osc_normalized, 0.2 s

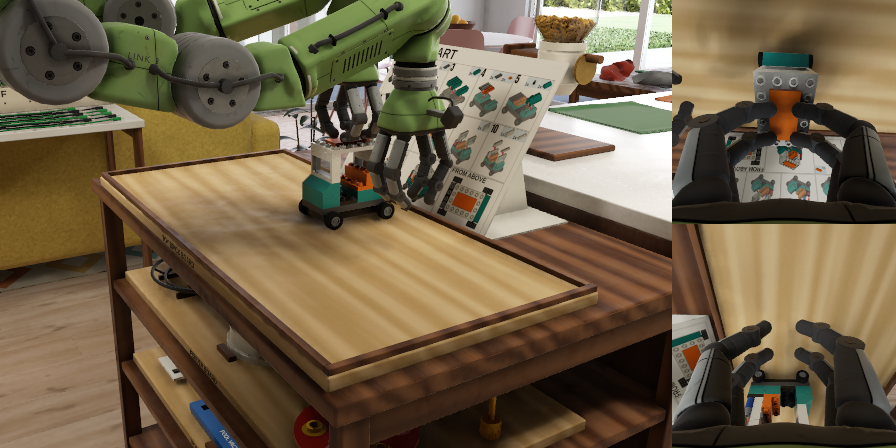R 593 -179 102, 0 0 -100, -100 -4 0, 26, tips 19 -21 147, 18 21 147, -18 20 146, -18 -21 147. L 603 -9 143, 1 -1 -100, -1 100 -1, 14, tips 18 15 130, 18 -15 130, -18 -15 130, -18 15 130. Base. Camera -14 -950 404, 50 80 -34, 85 -53 1

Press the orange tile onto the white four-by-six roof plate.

[-0.004, 0.000, 0.003, 0.000, 0.000, 0.000, 0.59, 0.000, 0.000, 0.000, 0.000, 0.000, 0.000, 0.000, 0.000, 0.000, 0.000, 0.000, 0.000, -0.005, -0.001, 0.003, 0.000, 0.000, 0.000, 0.77, 0.000, 0.000, 0.000, 0.000, 0.000, 0.000, 0.000, 0.000, 0.000, 0.000, 0.000, 0.000, 0.000, 0.000, 0.000]
